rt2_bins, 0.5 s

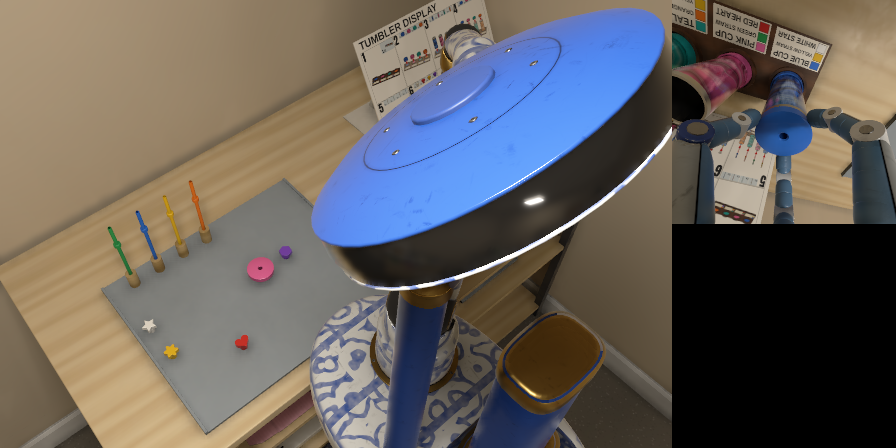R 401 -416 1027, 7 -2 -100, 22 98 -1, 54, tips 0 -35 146, 30 18 145, -31 17 146. Base. Camera -295 452 2084, 48 -38 -79, -64 -77 -2

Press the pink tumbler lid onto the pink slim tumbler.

0 128 131 150 128 128 128 132 128 122 129 134 132 129 123 132 128 128 128 128
